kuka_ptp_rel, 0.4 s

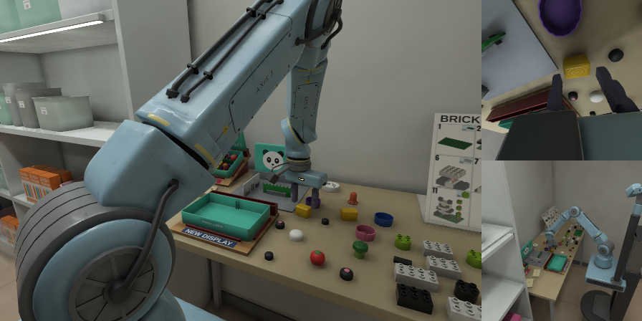R joints 20 47 24 99 -41 46 22, 595 -39 47, 1 0 -100, -26 -97 0, 48. Torso joints 523. Base. Camera -58 -221 367, 84 46 -30, 47 -88 -3

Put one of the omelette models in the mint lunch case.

PTP_REL {A1 -0.52, A2 2.04, A3 -1.18, A4 -0.16, A5 -0.13, A6 -1.86, A7 1.31}
